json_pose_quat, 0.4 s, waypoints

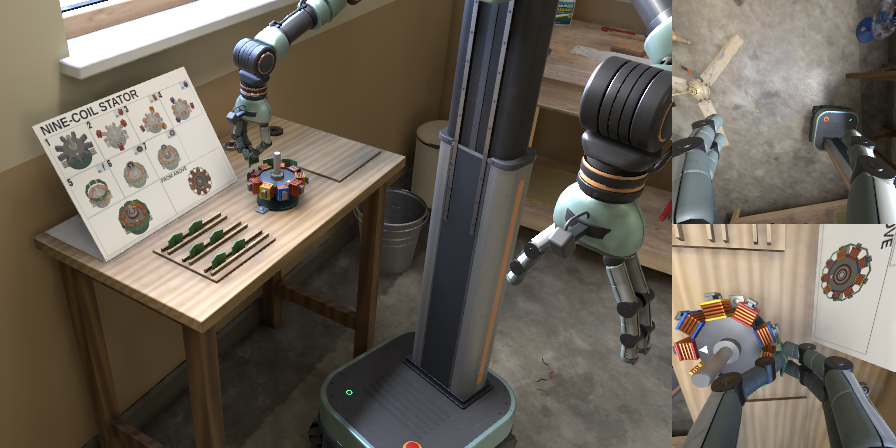R 245 -396 107, 2 -8 -100, 34 -94 8, 0, tips 0 -6 145, 12 5 146, -12 6 146. L 464 546 376, 0 0 -100, 0 -100 0, 126, tips 0 75 145, 12 -74 147, -12 -74 147. Base. Camera 1031 795 835, -56 -63 -54, -76 65 4
{"right": {"position": [0.245, -0.396, 0.107], "rotation": [0.039, 0.984, 0.171, 0.001], "gripper": 0.000, "thumb": [0.000, -0.006, 0.145], "index": [0.012, 0.005, 0.146], "middle": [-0.012, 0.006, 0.146]}, "left": {"position": [0.464, 0.546, 0.376], "rotation": [0.001, 1.000, 0.000, -0.001], "gripper": 0.126, "thumb": [0.000, 0.075, 0.145], "index": [0.012, -0.074, 0.147], "middle": [-0.012, -0.074, 0.147]}, "base": [0.000, 0.000, 0.000]}

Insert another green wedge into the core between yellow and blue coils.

{"right": {"position": [0.245, -0.397, 0.101], "rotation": [0.040, 0.984, 0.171, 0.001], "thumb": [0.000, 0.007, 0.138], "index": [0.012, -0.004, 0.142], "middle": [-0.012, -0.003, 0.142]}, "left": {"position": [0.464, 0.547, 0.376]}}
